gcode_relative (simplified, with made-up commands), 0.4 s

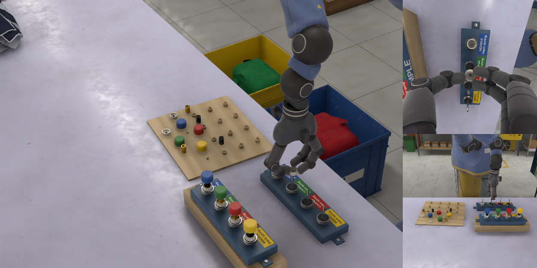R 619 -472 1000, 0 1 -100, -79 62 1, 12, tips 0 -19 159, 15 15 160, -15 15 161. Base. Camera 1848 -162 2124, -71 -32 -62, -38 92 -4

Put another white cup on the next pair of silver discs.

G91 G1 X-0.1 Y0.3 Z-3.0 A0.0 B0.0 C0.0 S0.0
